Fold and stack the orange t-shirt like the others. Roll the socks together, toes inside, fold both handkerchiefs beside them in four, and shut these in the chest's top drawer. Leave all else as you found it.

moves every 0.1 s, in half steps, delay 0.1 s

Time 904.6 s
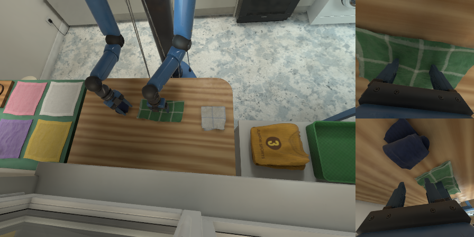C570 R405707337537590476556500583050e393668430 L450722341500600500599500487081e489665411

hold
hold
hold
hold
hold
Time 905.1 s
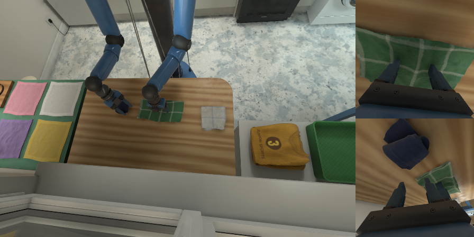C570 R405707337537590476556500583050e393668430 L450722341500600500599500487076e489665411

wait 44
L503506501500500500495
hold
hold
hold
hold
hold
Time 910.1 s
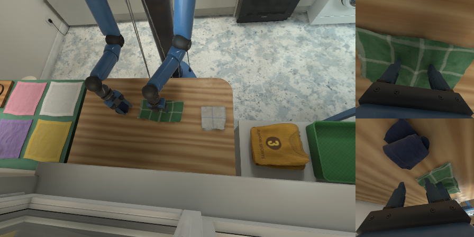C570 R405707337537590476556500583050e393668430 L450722341500600500599500487071e489665411

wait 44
L501506502502500499495
hold
hold
L503506501500500500497
hold
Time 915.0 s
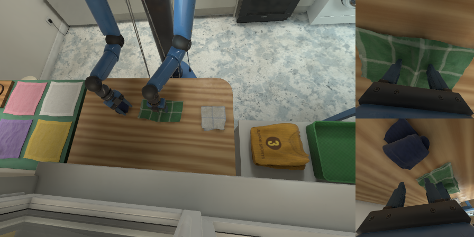C570 R405707337537590476556500583050e393668430 L450722341500600500599500487063e489665411

hold
L501506502500500500497
hold
hold
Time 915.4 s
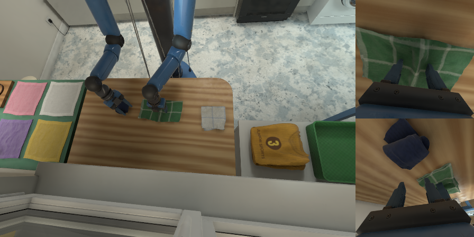C570 R405707337537590476556500583050e393668430 L450722341500600500599500487060e489665411

L501506502502500499495
hold
hold
L503506501500500500495
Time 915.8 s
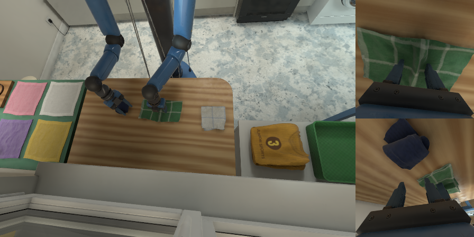C570 R405707337537590476556500583050e393668430 L450722341500600500599500487056e489665411

hold
hold
L501506502500500500495
hold
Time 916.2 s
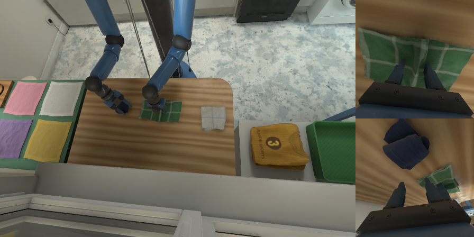C570 R404707337537590476556500583050e393668430 L450722341500600500599500487046e489665411

L501506502502500499497
hold
hold
L503506501500500500497
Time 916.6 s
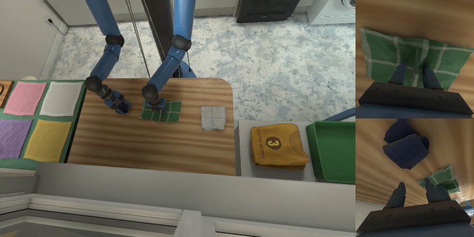C570 R405707337537590476556500583050e393668430 L450722341500600500599500487043e489665411

hold
hold
L501506502500500500495
hold
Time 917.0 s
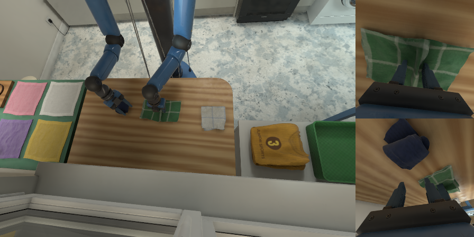C570 R404707337537590476556500583050e393668430 L450722341500600500599500487035e489665411

hold
hold
L501506502502500499493
hold
hold
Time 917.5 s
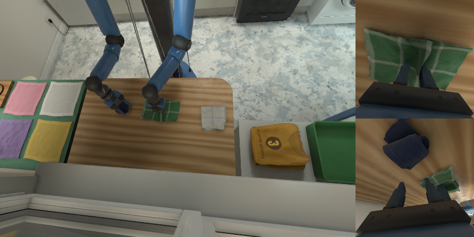C570 R405707337537590476556500583050e393668430 L450722341500600500599500487029e489665411

hold
L503506501500500500493
hold
L501506502500500500497
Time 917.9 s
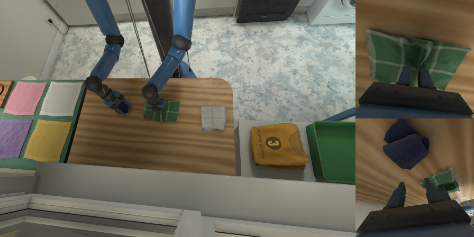C570 R405707337537590476556500583050e393668430 L450722341500600500599500487022e489665411

hold
L503506501502500499495
hold
hold
